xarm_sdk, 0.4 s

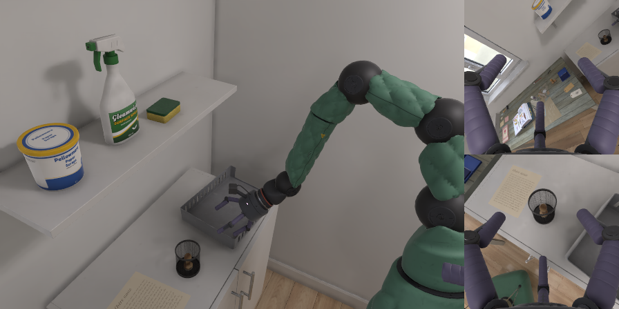R 431 -509 202, 75 -13 -65, 13 -93 34, 102. L 420 70 709, 61 -73 -30, -79 -55 -28, 102. Camera 666 166 987, -28 -76 -58, -95 31 6
right.set_servo_cartesian([431.1, -509.5, 202.2, 152.4, -43.1, 27.7])
right.set_gripper_position(850)
left.set_servo_cartesian([420.4, 69.6, 709.0, -137.5, -65.9, -95.2])
left.set_gripper_position(850)

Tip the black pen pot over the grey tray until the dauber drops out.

right.set_servo_cartesian([477.8, -512.9, 116.9, 151.9, -39.5, 26.0])
left.set_servo_cartesian([420.7, 69.2, 709.2, -137.3, -65.9, -95.4])
